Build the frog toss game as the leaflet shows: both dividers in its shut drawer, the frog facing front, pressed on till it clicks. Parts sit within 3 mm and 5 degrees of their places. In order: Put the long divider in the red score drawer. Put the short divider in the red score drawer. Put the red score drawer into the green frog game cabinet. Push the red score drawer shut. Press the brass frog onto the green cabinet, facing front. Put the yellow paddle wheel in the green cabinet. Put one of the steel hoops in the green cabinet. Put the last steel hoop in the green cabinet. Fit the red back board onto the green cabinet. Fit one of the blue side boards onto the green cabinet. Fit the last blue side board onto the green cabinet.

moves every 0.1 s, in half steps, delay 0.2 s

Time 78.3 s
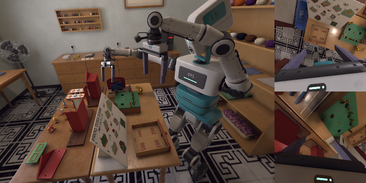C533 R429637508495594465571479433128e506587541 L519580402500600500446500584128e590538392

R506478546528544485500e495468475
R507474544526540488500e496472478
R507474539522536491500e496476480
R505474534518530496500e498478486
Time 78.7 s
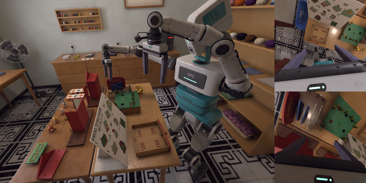C533 R431632518498599486543488410128e505580536 L520580402500600500446500584128e590539392

R504476527515524496500e501480485
R504480522511520496500
R504486515507514499500
R502494510504508500500
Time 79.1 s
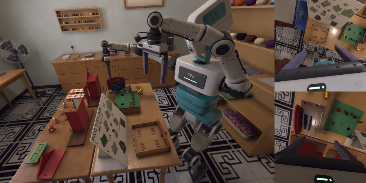C533 R432627524500600498523498403128e505576532 L520580402500600500446500584128e590539392

hold
R500500500
hold
hold
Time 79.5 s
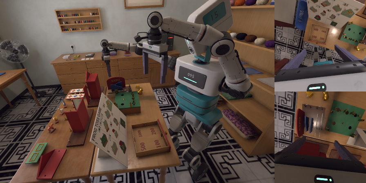C533 R432626526500600500520500402128e505576532 L519580402500600500446500584128e590539392

R500518500500500500460 L521506486e525486472
R500542500500500500460 L541514472e548476441
R500576500500500500460 L560518456e567476420
R500606500500500500460 L574522447e575484410
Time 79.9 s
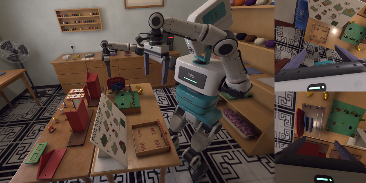C533 R432632525500600500520500402115e505577534 L525583398500600500446500584128e595536386

R499624502500500500460 L579524446
R500624500500500500460 L580526444e576500420
R500620500499500502460 L580526444e574510421
R500612500499500502460e496546507 L580526444e572518429
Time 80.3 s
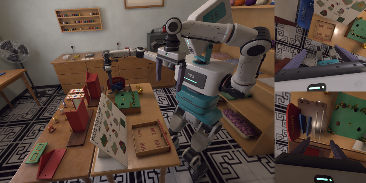C533 R432656526501600501520500402069e505586539 L540587387499600500446500584128e612534368

R499590502499500502472 L580526444e570530428
R499562502 L580526444
R498528499 L581526442
L582524445e570548441
